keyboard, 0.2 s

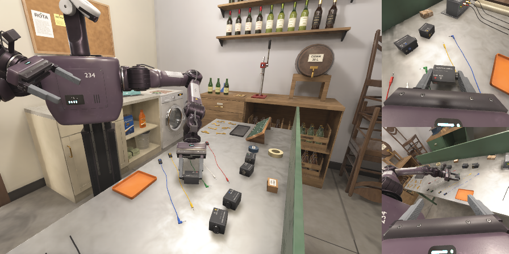R -381 72 565, 83 53 19, -1 35 -94, 110. L 2 372 557, -3 65 -76, -100 0 4, 59. Camera 400, 0 32 95, 100 -1 0

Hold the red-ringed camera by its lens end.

L> x10
